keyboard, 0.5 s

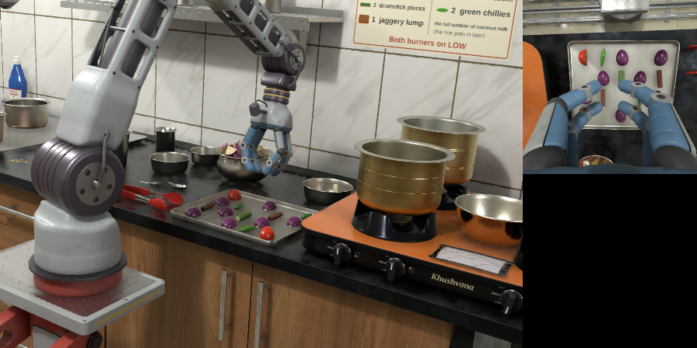R 28 379 1415, -13 97 -23, -85 2 53, 23, tips 18 -20 146, 18 20 147, -18 20 147, -18 -20 146. Camera 509, 2 27 96, 100 -6 0

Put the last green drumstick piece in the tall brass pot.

> a35 f60 s6 k1 j1 x1
